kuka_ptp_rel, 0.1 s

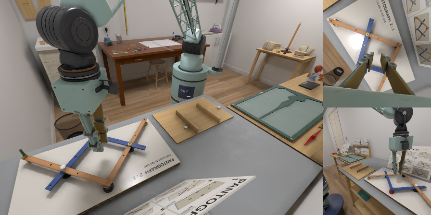R joints 13 47 77 0 56 -115, 932 -215 119, 2 -1 -100, 98 20 1, 30. Torso joints 37. Base. Camera 1213 64 512, -79 -19 -58, -26 97 3

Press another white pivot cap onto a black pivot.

PTP_REL {A1 -0.82, A2 -1.55, A3 3.43, A4 0.09, A5 -1.88, A6 -1.37}
